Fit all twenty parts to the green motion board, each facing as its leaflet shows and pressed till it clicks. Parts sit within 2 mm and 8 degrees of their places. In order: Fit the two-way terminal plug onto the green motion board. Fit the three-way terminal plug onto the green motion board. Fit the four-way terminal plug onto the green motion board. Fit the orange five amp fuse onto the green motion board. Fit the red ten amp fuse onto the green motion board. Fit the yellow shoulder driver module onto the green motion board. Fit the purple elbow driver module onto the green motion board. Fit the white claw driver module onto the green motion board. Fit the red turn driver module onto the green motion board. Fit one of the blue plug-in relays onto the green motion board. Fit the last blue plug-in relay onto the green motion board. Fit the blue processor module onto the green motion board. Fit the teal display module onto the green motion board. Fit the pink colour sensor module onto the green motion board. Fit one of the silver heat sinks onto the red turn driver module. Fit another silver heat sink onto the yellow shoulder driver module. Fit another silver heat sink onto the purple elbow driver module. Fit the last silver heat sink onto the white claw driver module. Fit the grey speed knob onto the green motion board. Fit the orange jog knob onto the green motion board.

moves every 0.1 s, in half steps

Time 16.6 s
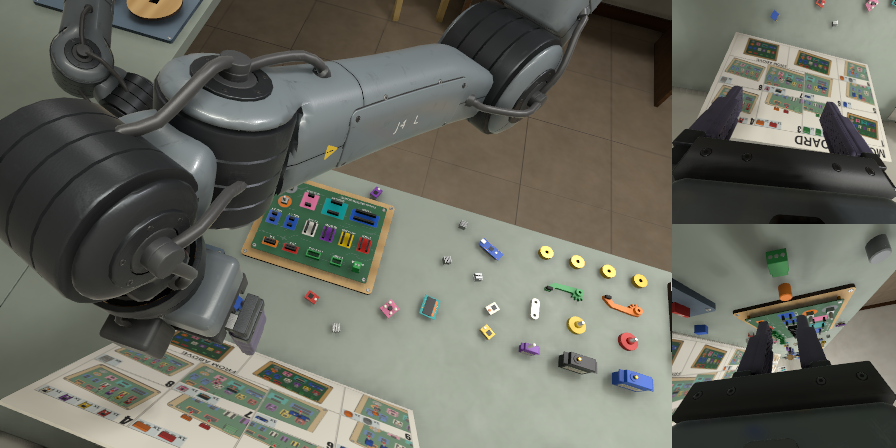C564 R470662342565571474537500593031e427580425 L478597271500600500596500471094e544570326

R438514537
R456516524500502500500
R475512513
R492506506
hold
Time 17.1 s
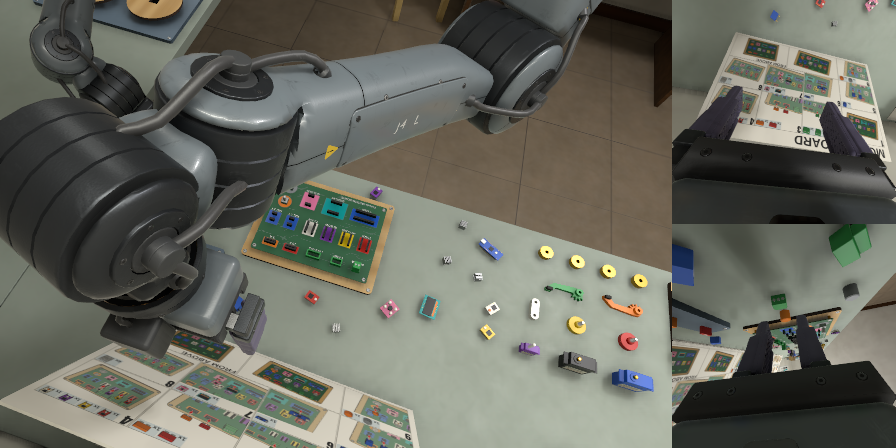C564 R462665347565571473538500593031e424577428 L478597271500600500596500471094e543570326

hold
hold
R500514500500502500500
R499526498
R499528498
R499524498
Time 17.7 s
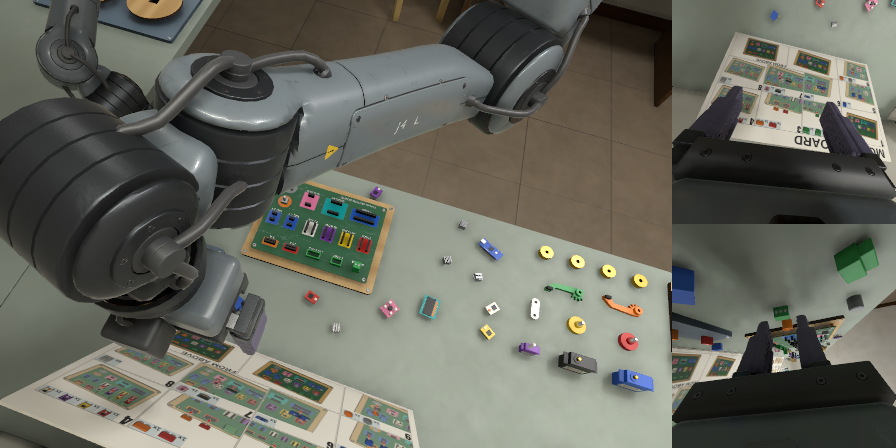C564 R461670347565571473539500592031e425578426 L478597271500600500596500471094e544570326

R500516500
R501510502501500502469
hold
hold
hold
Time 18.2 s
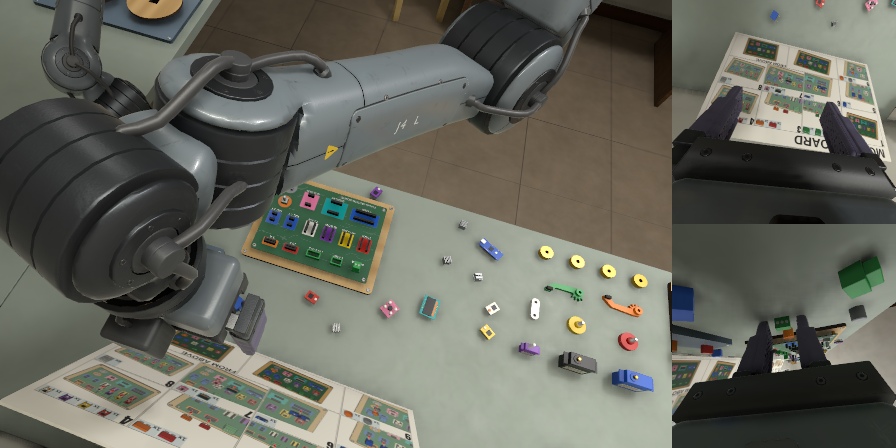C564 R462672347565571473539500592031e425579425 L478597271500600500596500471094e544570326

hold
hold
hold
hold
R500498500
R502478499497500502500
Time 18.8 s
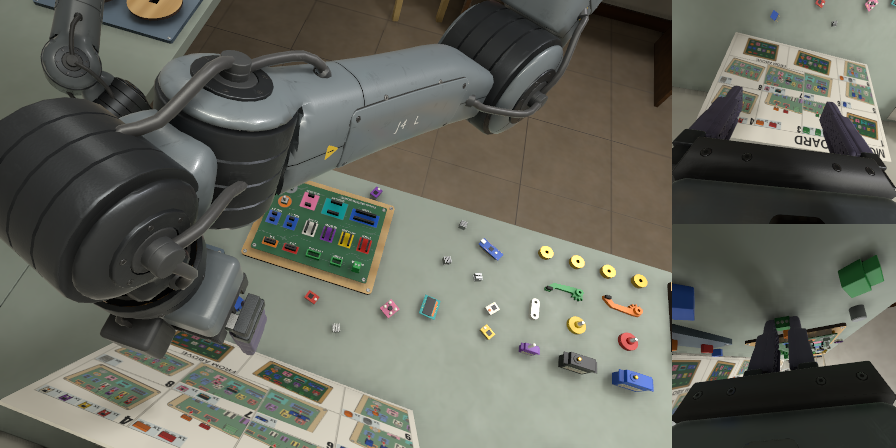C564 R462671347564571473539500592016e425579425 L478597271500600500596500471094e543570326

R508458494490496507500
R530458483475484520500
R552464470460474536500
R566474462451468548500e533500543
R570482460450466553500
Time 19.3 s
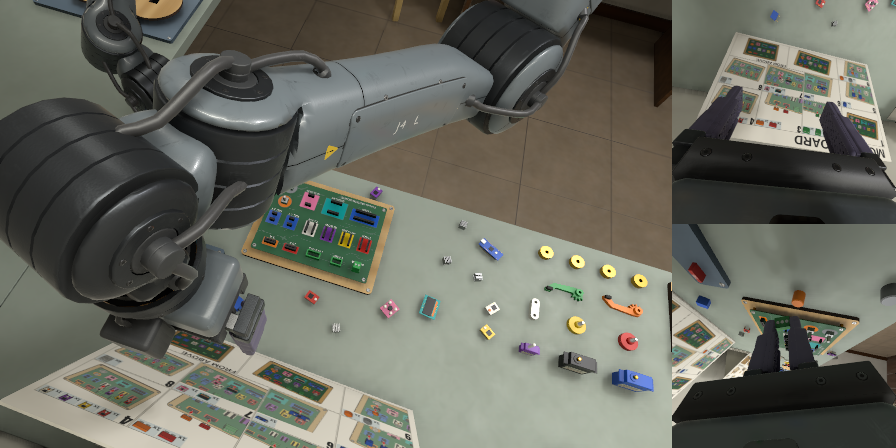C564 R474662340548578460512539591016e428577435 L478597271500600500596500471094e543570326

R570488460453464558500
R570492460458462562500
R570496460462462564500
R571498459464462567500
R571500459471462570500
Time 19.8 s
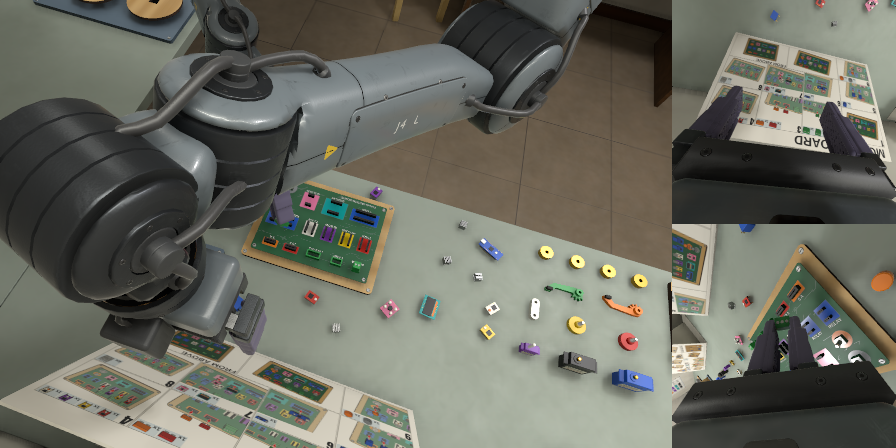C564 R493660329518580443450558565016e440582435 L478597271500600500596500471094e544570326

R570504460478462572500
R568506461482462574500
R566508462486466574500
R559510465493470566500
R550512470496474557500e592514432
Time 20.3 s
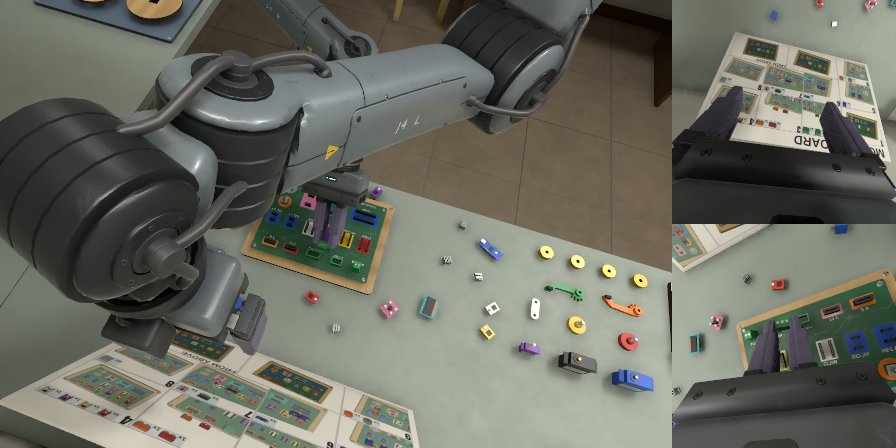C564 R510662319488574434408516535016e461592415 L478597271500600500596500471094e543570326

R535514477497482541500e573506450
R522514487500490527500
R508510494
R503502498500498503500
hold
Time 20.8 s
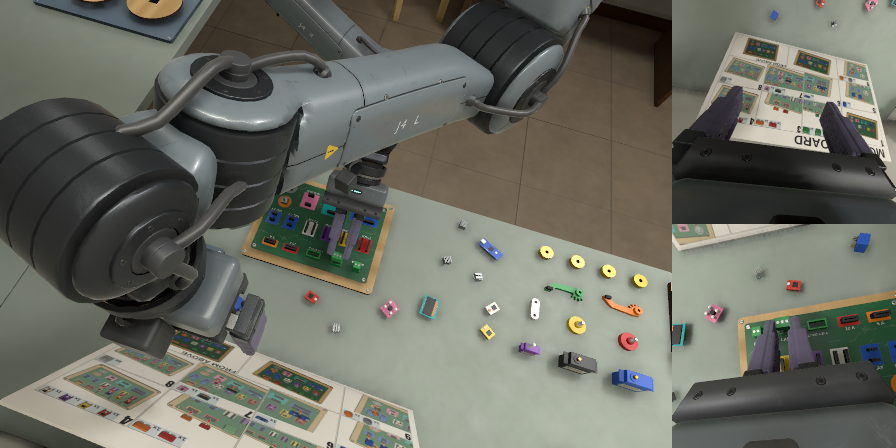C564 R515664316480571432404500528016e473593407 L478597271500600500596500471094e544570326

hold
R500504500494500502500
R498508501488500504500
R501508502490500503500
R501508502
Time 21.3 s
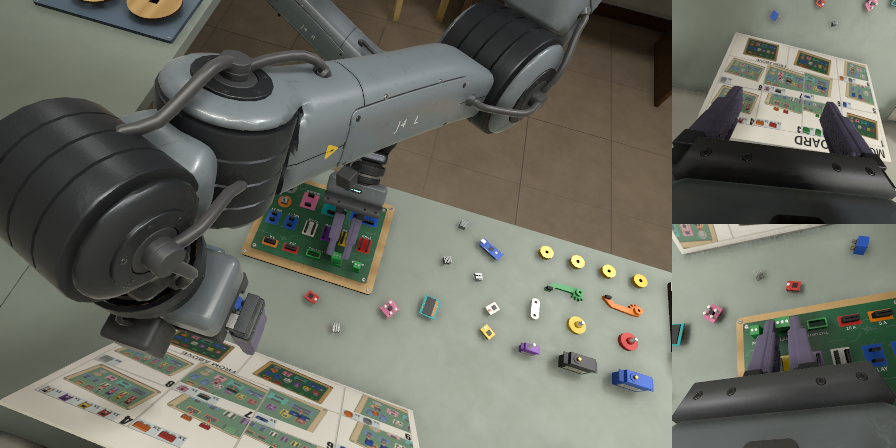C564 R515666316478566428404500528016e474593407 L478597271500600500596500471094e544570326

R500508500
R500508500
R500510500
R498512501
R498512501
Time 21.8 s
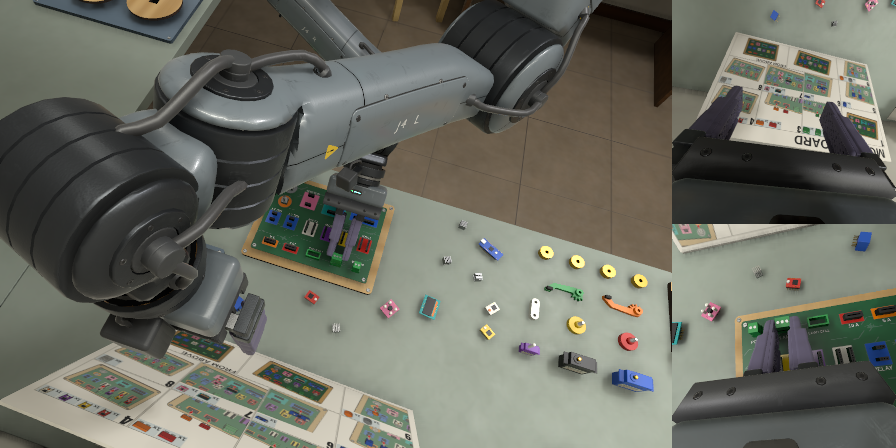C564 R515667316478565427404500528016e474593407 L478597271500600500596500471094e544569326

R498514501
hold
hold
R498516501
R498520501
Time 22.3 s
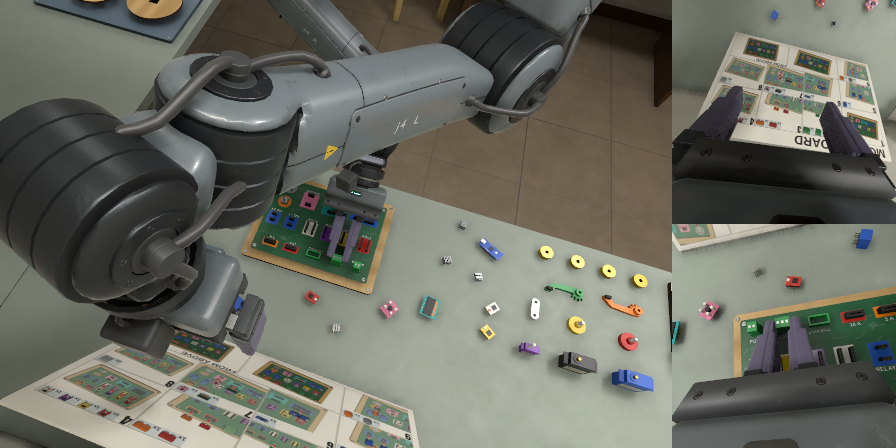C564 R515669316478565427404500529016e475593406 L478597271500600500596500471094e544570326

R498518501
R498520501
hold
hold
R497512500
R499504498
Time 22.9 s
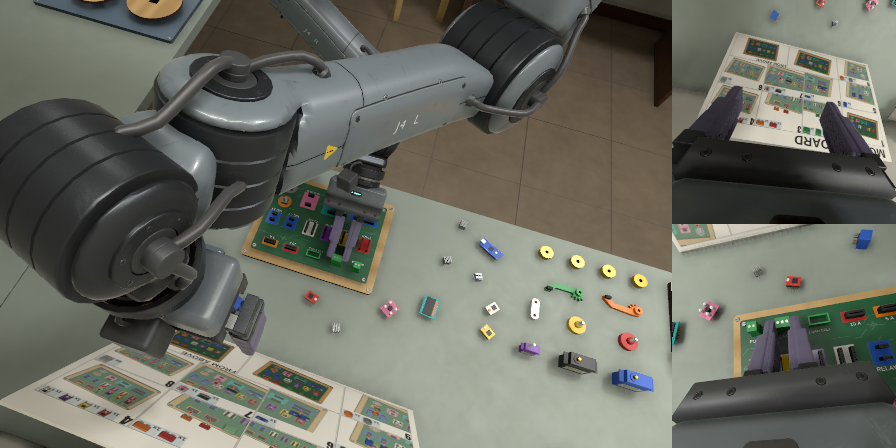C564 R515669316478564427404500529016e475593406 L478597271500600500596500471094e544570326

hold
hold
R499504498
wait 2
R499502498
R499500498
hold
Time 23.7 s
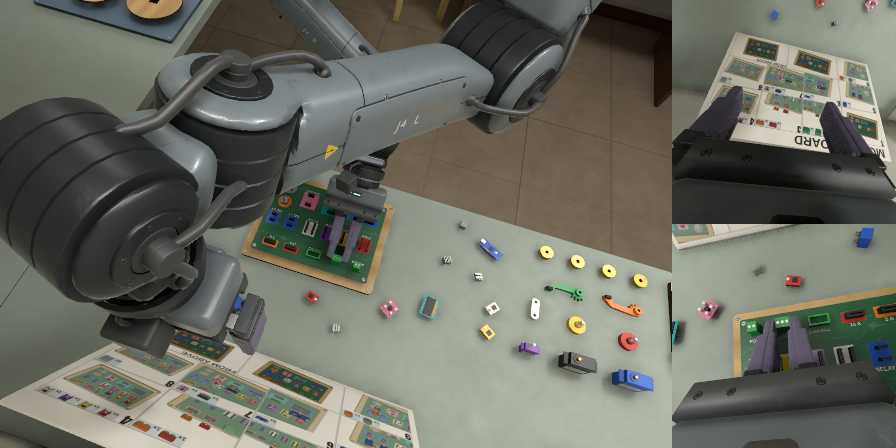C564 R515668316479566428404500528016e475593406 L478597271500600500596500471094e544570326

hold
hold
R499500498500500500510
hold
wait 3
R500500500
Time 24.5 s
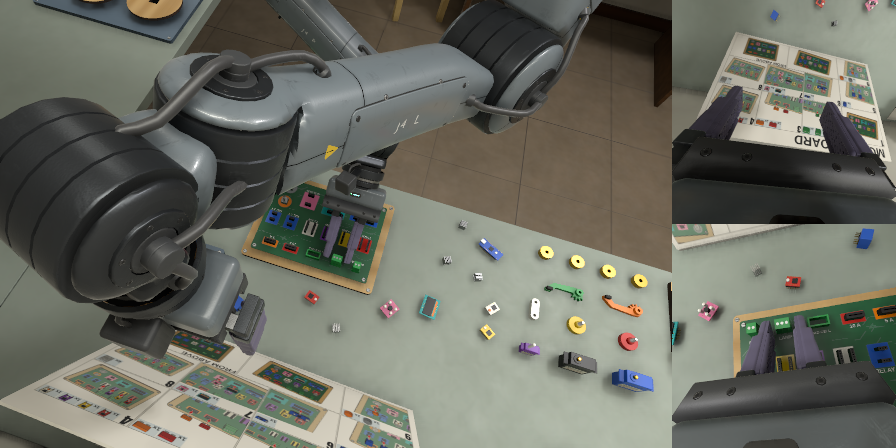C564 R515668316479566428404500528026e474593406 L478597271500600500596500471094e544570326

R501488502
R498464501
R480456517508498501510
R445464544522492504500e417500525
R418478564534486503500e369492510
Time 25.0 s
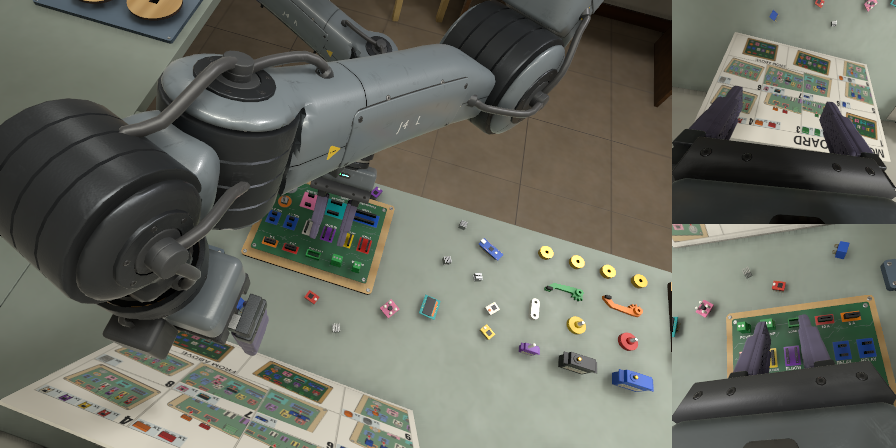C564 R507660323481574435403496524036e465593410 L478597271500600500596500471094e544570326

R402488573538484502500e344478488
R405494573538482502500e340460479
R409500572537482500500e348444491
R414504569536484499500e371438523
R422506563533484498500e415444563
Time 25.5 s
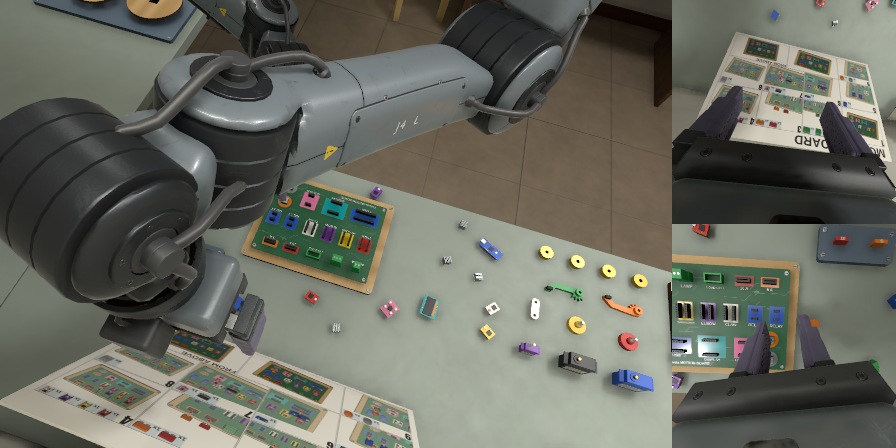C564 R482659342489592462401490505036e424581410 L478597271500600500596500471094e544570326

R433506558529486499500e458454592
R438506554528486497500e491466600
R438508551527486496500
R433510550524486495500
R437514553524486495500
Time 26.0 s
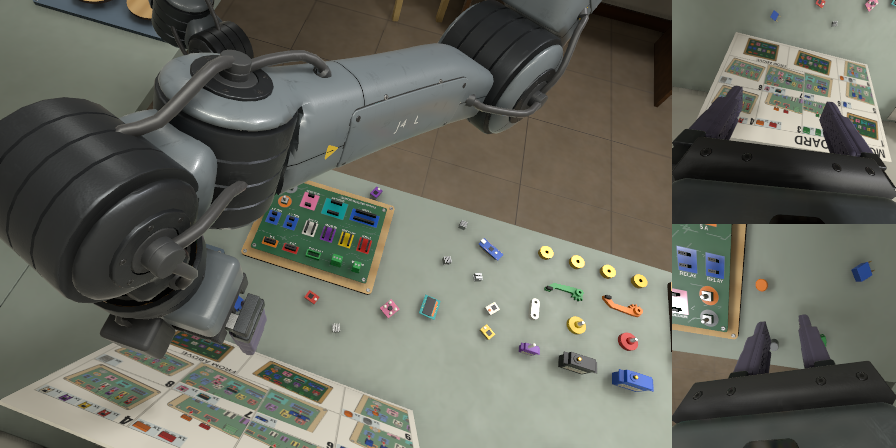C564 R464661357495599484401493489036e422573434 L478597271500600500596500471094e544570326

R435520554525486494500
R439526549525486494500e538514519
R457530536519490496500e521512502
R477528519510494497500e507508493
R490516507
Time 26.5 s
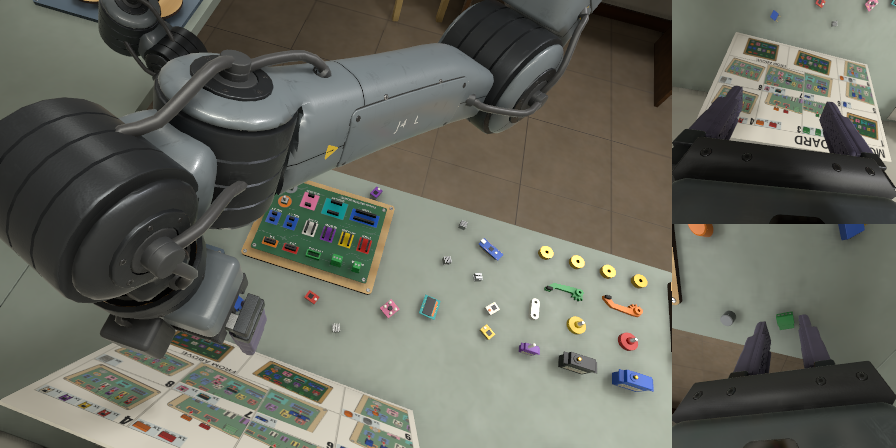C564 R452668367500600500402500480036e428574439 L478597271500600500596500471094e544570326

hold
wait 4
R502502499
hold
hold
hold
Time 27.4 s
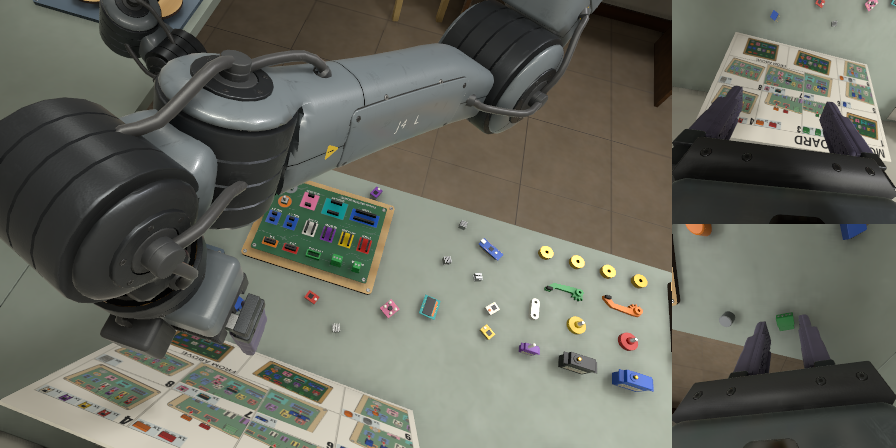C564 R453668367500600500402500480036e428575439 L478597271500600500596500471094e544570326

R499510498
R499522498
R499526498
R498522501
R498514501
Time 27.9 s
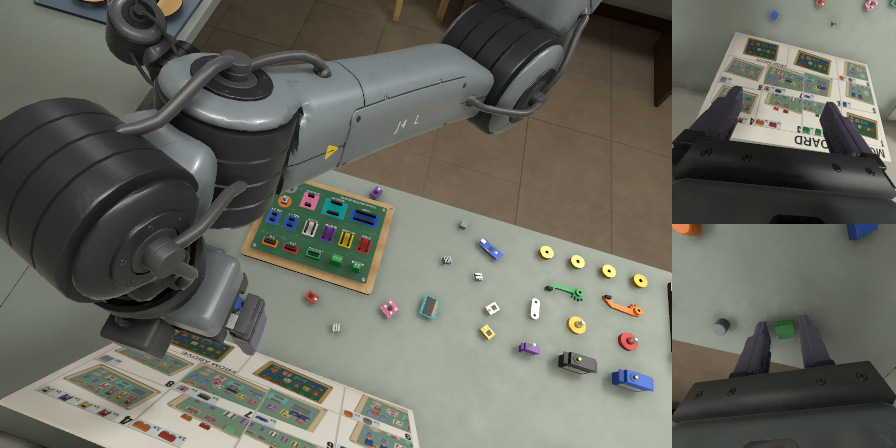C564 R452673366500600500402500480036e427575437 L478597271500600500596500471094e544570326

R500510500500500500464
hold
hold
hold
hold
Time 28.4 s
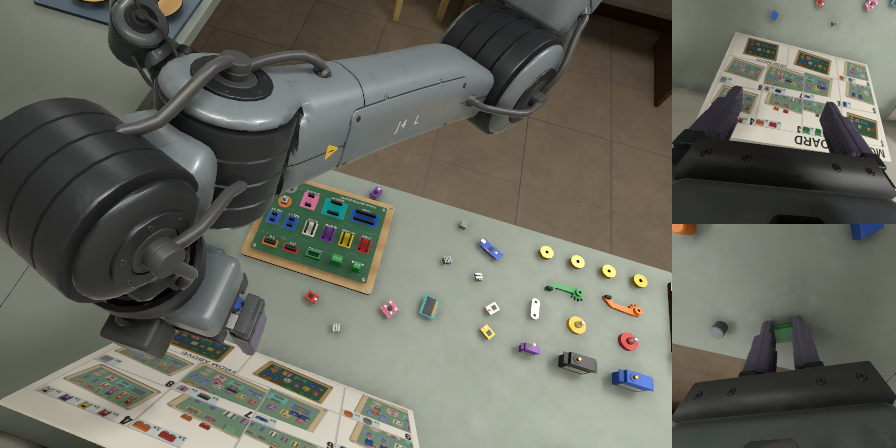C564 R452674366500600500402500480022e427575437 L478597271500600500596500471094e544570326

hold
R500498500500498500500
R499488498500490500500
R499478496500478500500
R499482491502460499500e481496484
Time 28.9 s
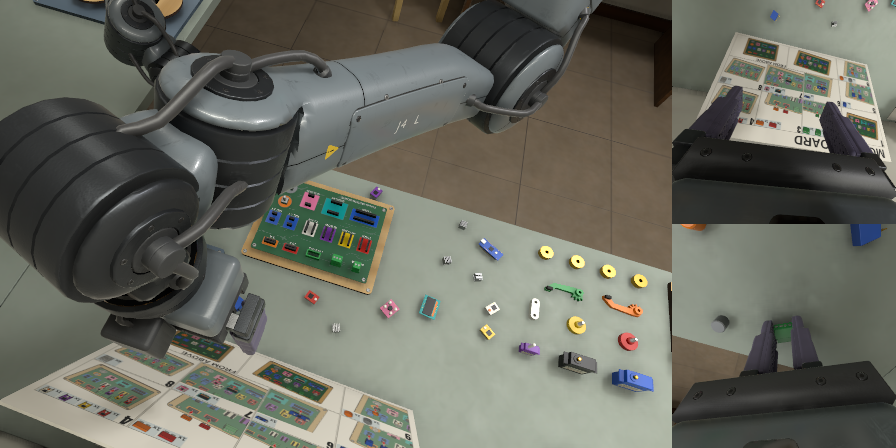C564 R452672366499600500404499471021e425574436 L478597271500600500596500471094e544570326

R497494490502442499500e475496471
R498502487500430500500e467494464
R498508487500428500500
R499510488500438500500e459488453
R499508491500448500500e457484450
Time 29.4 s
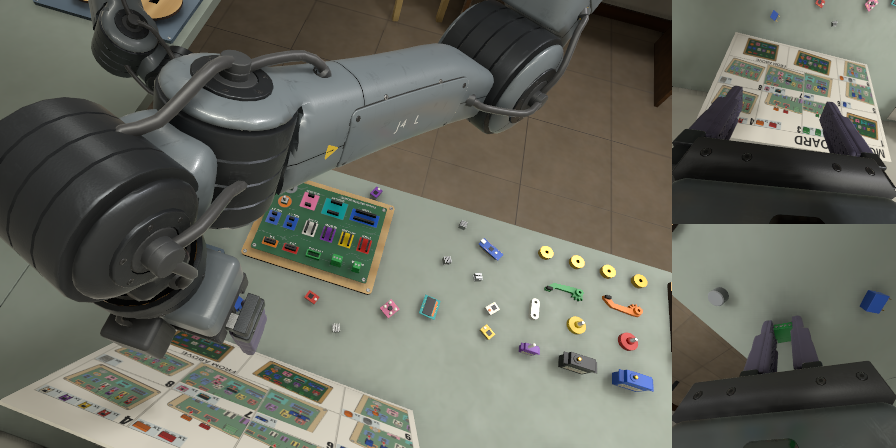C564 R452672363499600500438500421021e416572426 L478597271500600500596500471094e544570326

R498510494502462499500e464484457
R498512497502478499513e477490467
R500508497500490500500e488494484
hold
hold
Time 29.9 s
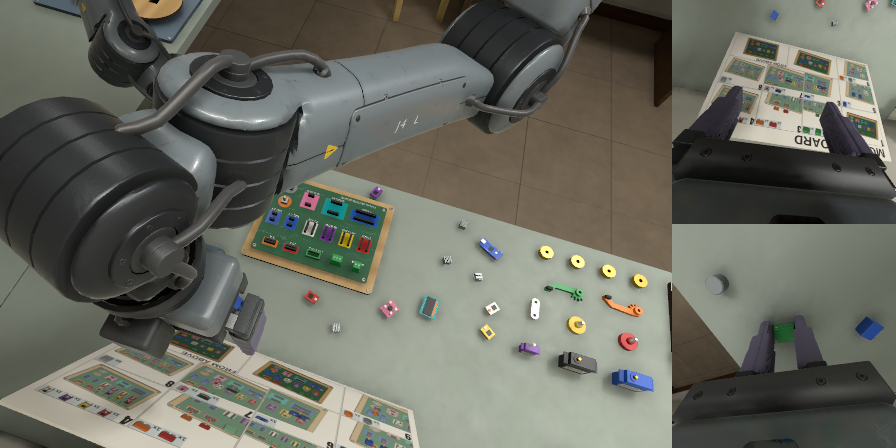C564 R451674362499600500456500410033e411570419 L478597271500600500596500471094e544569326

hold
hold
R500498500501500502500
R498496501508500514500e511516477
R498496501515500528500
R502496499520500538500
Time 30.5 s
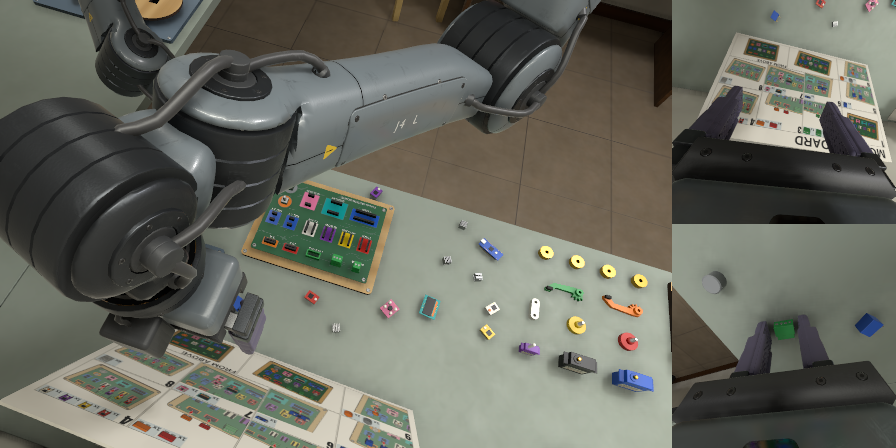C564 R451674362489599506455500411034e414574415 L478597271500600500596500471094e543570326

R502494499521500544500
R499492496521500546500e654582485
R500494497523500550500e666568502
R503496508527500552500e622540489
R502494506524500544500e567520474
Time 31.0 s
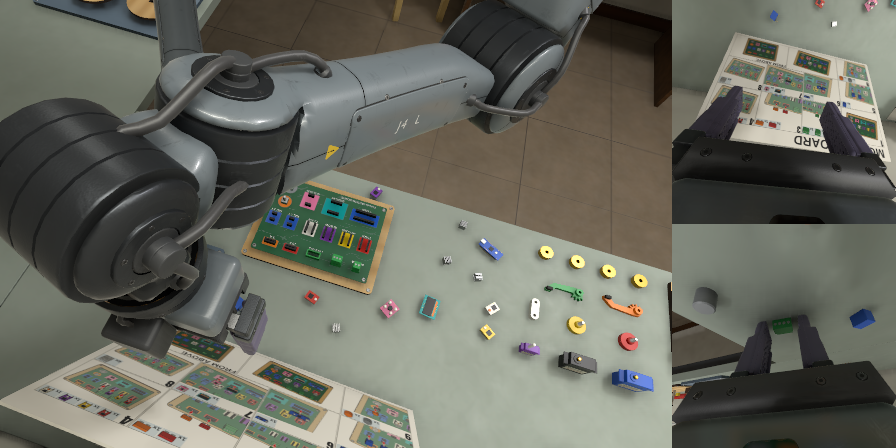C564 R451672362449582526455500411034e448591410 L478597271500600500596500471094e543570326

R498492501516500533500
R498496501508500519500
hold
hold
hold
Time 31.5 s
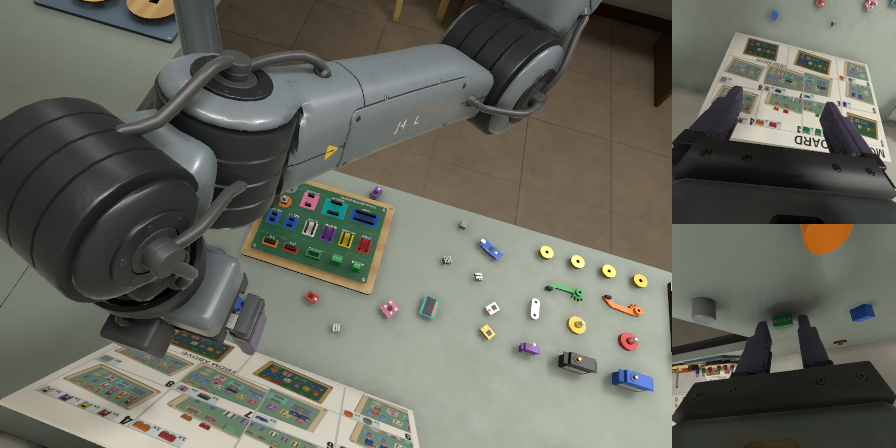C564 R451671362437571532455500411034e453592405 L478597271500600500596500471094e543570326

hold
hold
R500500503
hold
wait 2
R499502498
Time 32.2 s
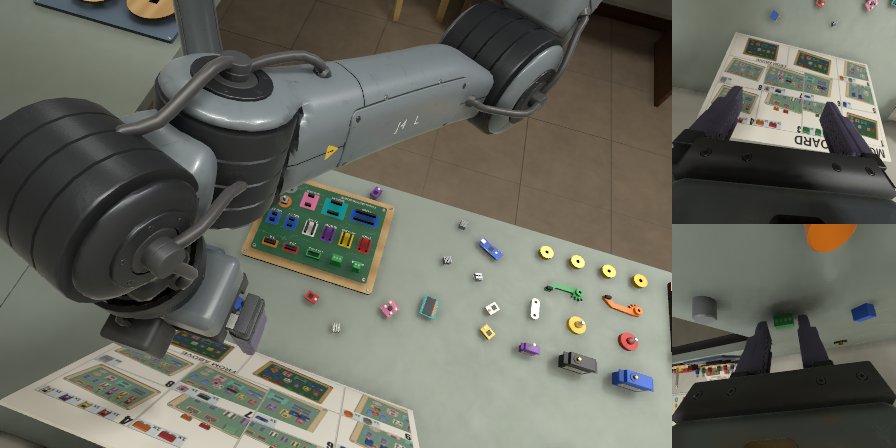C564 R451671362437571532455500411034e453592406 L478597271500600500596500471094e544570326

R499504498501500502500
R500504500
R502504499500500500466
hold
hold
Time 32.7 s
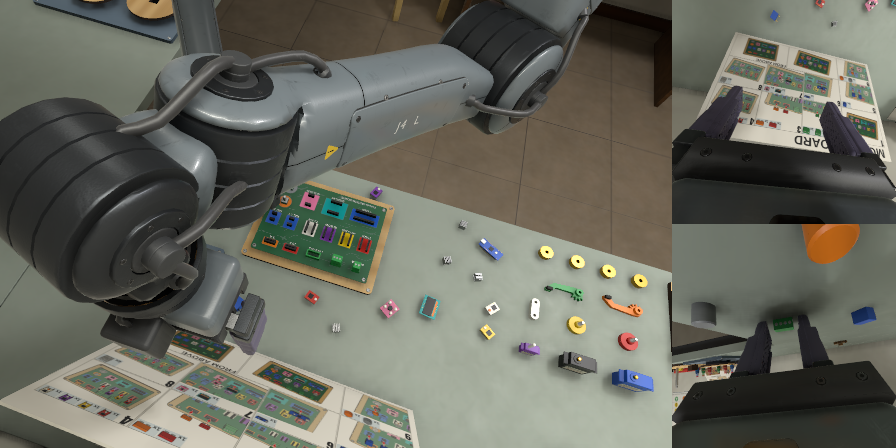C564 R451672362436570532455500411034e452592404 L478597271500600500596500471094e544570326

hold
hold
hold
R502496499
R507482495493502500500
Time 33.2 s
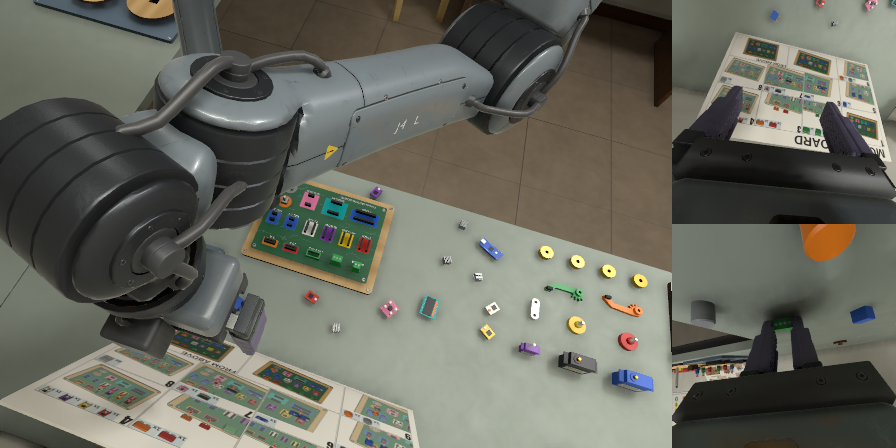C564 R451672362437570532455499411021e453592405 L478597271500600500596500471094e544570326

R516466488483504500500e491496529
R534462476464512501500e479494525
R551464458446520500500
R563470447434524498500
R568476444431528493500
